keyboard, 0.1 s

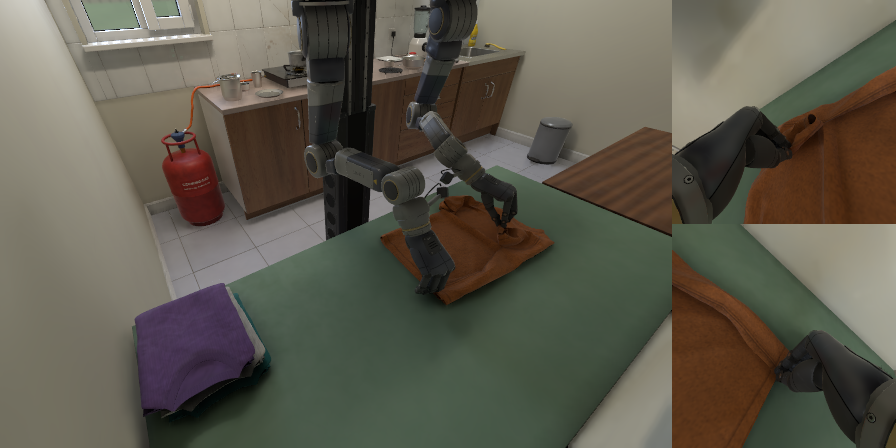R 201 534 465, -2 100 3, 55 4 -83, 0, tips 14 43 125, 20 49 125, 5 47 126, -12 47 122, -28 49 110. L 439 513 660, 29 92 -25, -70 38 60, 0, tips 12 -40 125, 17 -53 126, 3 -45 124, -13 -47 122, -28 -49 110. Base. Camera 1354, -1 61 79, 100 2 0

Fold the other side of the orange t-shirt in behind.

L> a1 f2 w2
